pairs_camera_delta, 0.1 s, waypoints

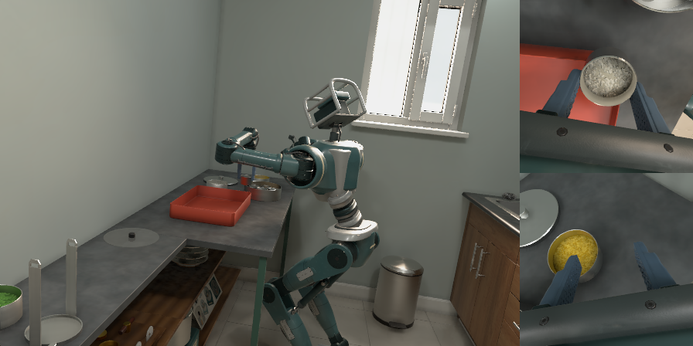R 115 -67 2371, -61 46 64, 68 -9 72, 64. L -66 20 1972, -9 98 19, 96 14 -26, 59. Base. Camera 545, 10 -98 -20

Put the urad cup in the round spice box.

R: position x=+0 y=+0 z=+0 rotation rx=+0.0 ry=-0.1 rz=+0.0 | L: position x=+45 y=-5 z=+62 rotation rx=-0.4 ry=+2.0 rz=+0.3 grip=-8 | base forward=+0 left=+0 turn_left=+0.0
